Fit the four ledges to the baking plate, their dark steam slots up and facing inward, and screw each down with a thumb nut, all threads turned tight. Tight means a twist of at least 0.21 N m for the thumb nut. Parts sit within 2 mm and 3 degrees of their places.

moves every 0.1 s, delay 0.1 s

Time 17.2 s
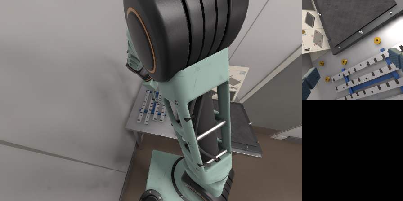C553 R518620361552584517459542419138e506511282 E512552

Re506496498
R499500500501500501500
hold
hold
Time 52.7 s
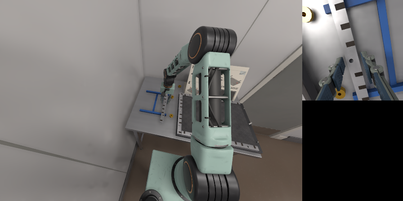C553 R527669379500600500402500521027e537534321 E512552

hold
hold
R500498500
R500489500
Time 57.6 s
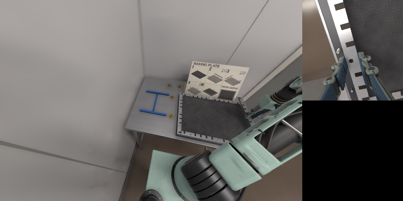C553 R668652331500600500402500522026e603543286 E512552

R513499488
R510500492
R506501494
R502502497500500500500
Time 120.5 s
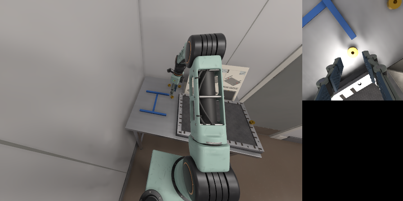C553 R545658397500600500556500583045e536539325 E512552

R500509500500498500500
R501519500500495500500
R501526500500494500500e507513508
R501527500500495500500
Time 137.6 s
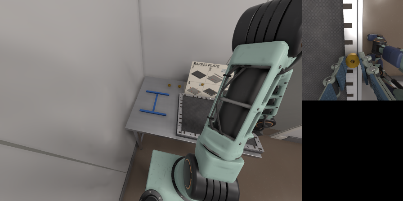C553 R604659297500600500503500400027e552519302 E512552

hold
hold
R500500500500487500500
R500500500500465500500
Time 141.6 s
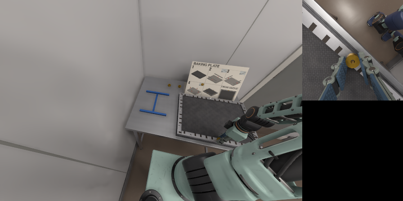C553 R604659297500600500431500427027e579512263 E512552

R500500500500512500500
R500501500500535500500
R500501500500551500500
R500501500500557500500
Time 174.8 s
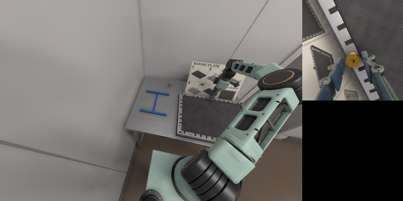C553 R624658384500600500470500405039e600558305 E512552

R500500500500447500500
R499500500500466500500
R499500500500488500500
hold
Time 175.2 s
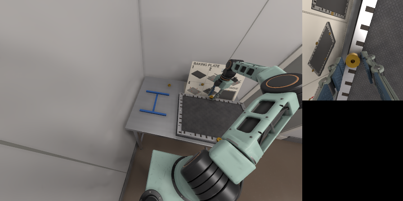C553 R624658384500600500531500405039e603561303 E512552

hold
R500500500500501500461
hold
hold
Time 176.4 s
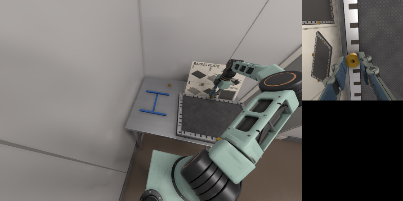C553 R624659384500600500476500403027e601559304 E512552

R501500500500556499500
R501500500500556499500
R501500500500556499500
R501500500500556499500
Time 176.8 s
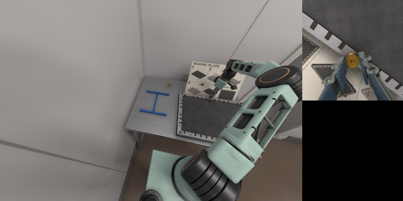C553 R624659384500600500412500453027e597555307 E512552

R501500500500557499500e492495505
R501500500499557499500
R501500500499557499500
R500500500500557499500
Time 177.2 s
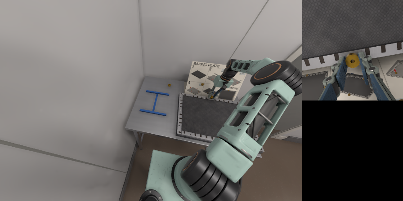C553 R624658384499600500406499535027e593553310 E512552

R500500500500556499500
R500500500499556499500
R500500500499557499500
R500500500499556499500e491497506
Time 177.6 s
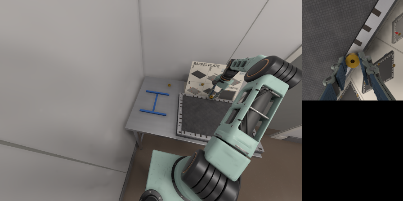C553 R624659384499600500455499589027e589552312 E512552

R500500500499556499500
R500500500499556499500
R500500500499556499500
R500500500499557499500
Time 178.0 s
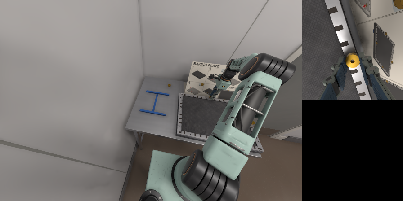C553 R624659384500600500546500589027e584550316 E512552

R500500500500557500500
R500500500500556500500
R500500501499555499500
R500500501499556499500e490502507
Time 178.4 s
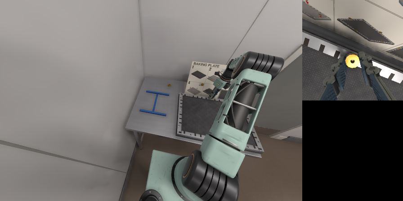C553 R624659384500600500597500525027e578550319 E512552

R500500501500557499500
R501500501500553499500
R501500501500533500500
hold
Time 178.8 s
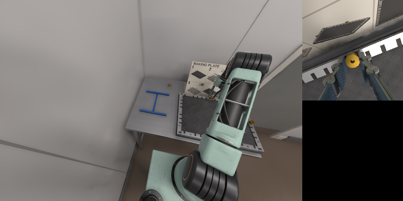C553 R624659384499600500590501456027e575551322 E512552

R501500501500501499500
hold
hold
R501500501500499500512
hold
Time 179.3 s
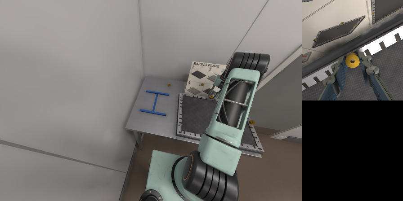C553 R624659384500600500589500454027e575551322 E512552

hold
R499500499500500499500
R499500499500496499500
R500500499500476500500
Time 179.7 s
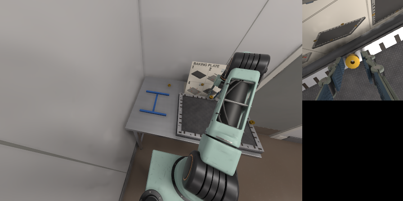C553 R624659384500600500589500455039e574551322 E512552

R500500500500455501500
R501500500500446500500
R500500500500445500500
R500500500500444501500
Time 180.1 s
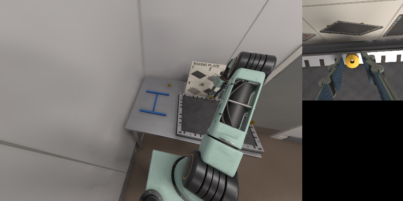C553 R624659384500600500598500518039e578550319 E512552

R500500500500443501500
R500500500500444500500e514500491
R500500500500444500500
R500500500500443501500
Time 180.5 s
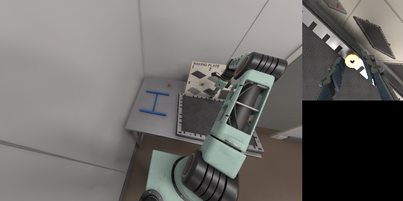C553 R624659384500600500551500586039e584551316 E512552

R500501500500443501500
R500500500500444501500
R500500499500443500500
R500500500500444500500
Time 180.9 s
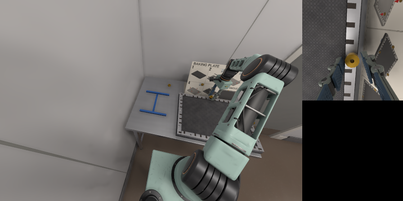C553 R624659384500600500480500598039e587551313 E512552

R500500500500444501500
R501500500500443501500e514507491
R500500500500443500500
R499500500500443500500
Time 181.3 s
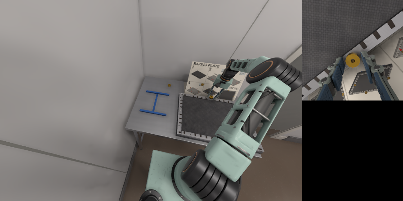C553 R624659384500600500408500540039e593553309 E512552

R499500500500444501500
R501500500500444501500
R501500500500444500500
R500500500500443500500e511508493
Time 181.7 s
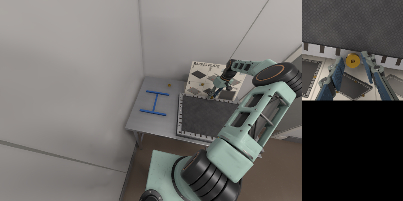C553 R624659384500600500405500468039e596555308 E512552

R499500500500443500500
R501501500500443500500
R499501500500443501500
R500500500500443501500
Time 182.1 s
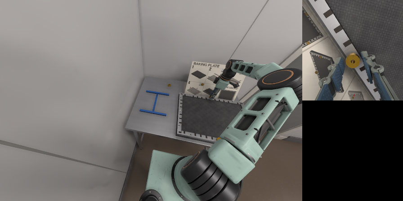C553 R624659384500600500472500404039e601559304 E512552

R500500500500448500500
R500500500500467500500
R500500500500488500500
hold
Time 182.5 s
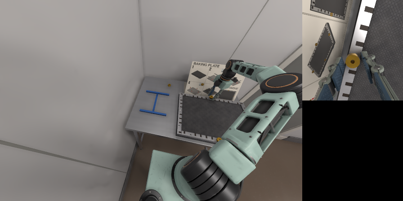C553 R624659384500600500531500405039e603561303 E512552

hold
R500500500500501500461
hold
R500500500500500500500
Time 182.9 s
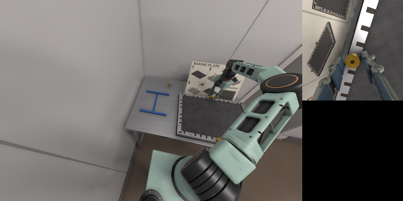C553 R624659384500600500531500405039e603561303 E512552

hold
hold
hold
hold
hold
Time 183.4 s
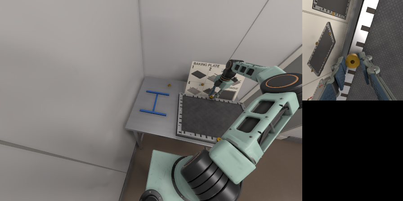C553 R624659384500600500531500405027e603561303 E512552

R500500500500504500500e502502499
R500500500500523500500e500500500
R500500500500545500500
R500500500500554500500
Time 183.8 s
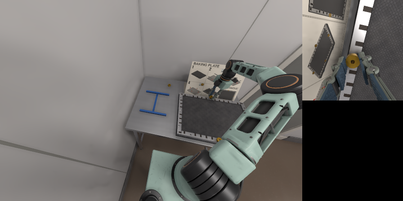C553 R624659384500600500508500400027e602560304 E512552

R500500500500557499500
R500500500500557499500
R500500501500556500500
R500500501500556500500e492495506
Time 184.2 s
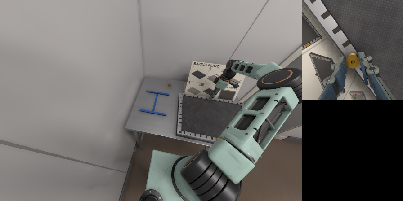C553 R624659384500600500431500428027e598556306 E512552

R500500501500556499500
R500500501500557499500
R500500501500556499500
R501500501500557499500e491496507
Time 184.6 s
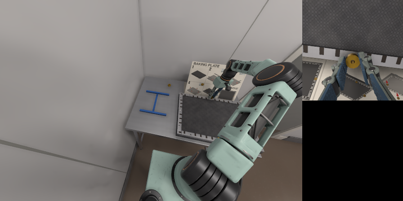C553 R624659384500600500400500493027e595554308 E512552

R501500501500556499500
R501500501500556499500
R501500501499557499500
R501500501499557499500
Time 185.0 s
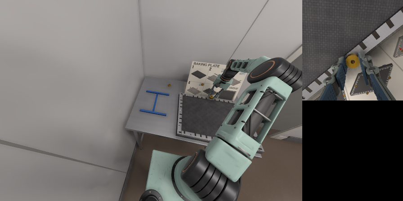C553 R624659384499600500429499570027e591552311 E512552

R501500501500556499500
R501500501500557499500e490497506
R501500500499557499500
R501500500499556499500
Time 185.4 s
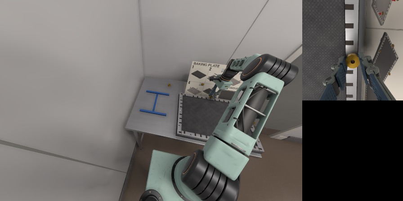C553 R624659384499600501506500600027e586551314 E512552

R501500500499557499500
R501500500499557499500
R501500500499557499500
R501500500499556499500e490501507
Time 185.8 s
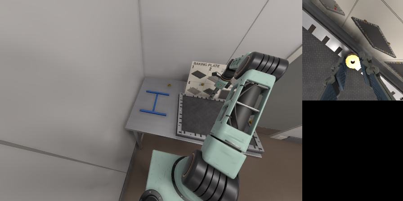C553 R624659384499600501585500552027e579550318 E512552

R501500500499555499500
R501500499499556499500
R501500499499553499500
R500500500499533500500
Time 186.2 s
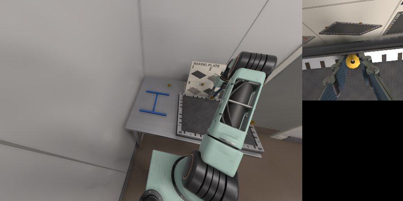C553 R624659384500600501596500473027e575551321 E512552

R500500500499512500500
R500500500500502499500
hold
hold
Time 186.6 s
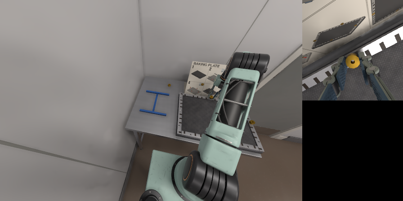C553 R624659384500600500589500454027e574551322 E512552

R500500500500500500512
hold
hold
hold
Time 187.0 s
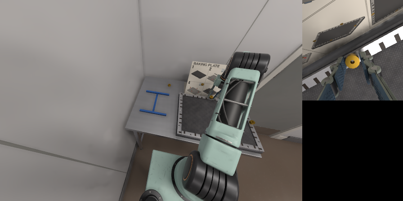C553 R624659384500600501589500454037e574551322 E512552

R500500500499496500500
R500500500500476500500
R500500500500455500500
R500499499500446500500
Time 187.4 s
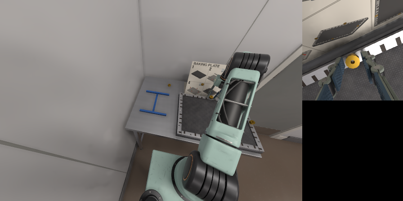C553 R624659384500600500597500477039e576551321 E512552

R500500500500445500500
R500500500500444501500e515500491
R500500500500443501500
R501500499500444500500
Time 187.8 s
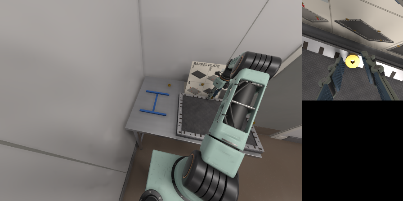C553 R624659384500600500588500548039e580550318 E512552

R500500500500444500500
R500500500500443501500
R500500500500444501500
R500501500500444501500e514504491
